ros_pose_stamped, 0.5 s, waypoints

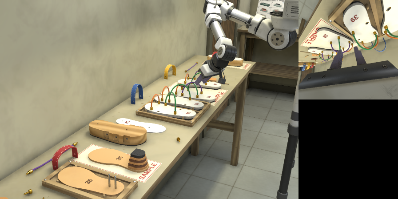R 552 177 130, 58 -31 -75, 47 88 0, 36. Base. Camera 74 1677 659, 42 -83 -37, -89 -45 0
pose: {position: {x: 0.5522, y: 0.1774, z: 0.1303}, orientation: {x: 0.228, y: 0.908, z: -0.086, w: 0.340}}
gripper: {position: 0.0356}
base: {forward: 0.0000, left: 0.0000, turn_left: 0.000}

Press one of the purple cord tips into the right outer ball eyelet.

pose: {position: {x: 0.5880, y: 0.0931, z: 0.1506}, orientation: {x: 0.479, y: 0.842, z: -0.131, w: 0.210}}
base: {forward: -0.0001, left: 0.0001, turn_left: 0.000}
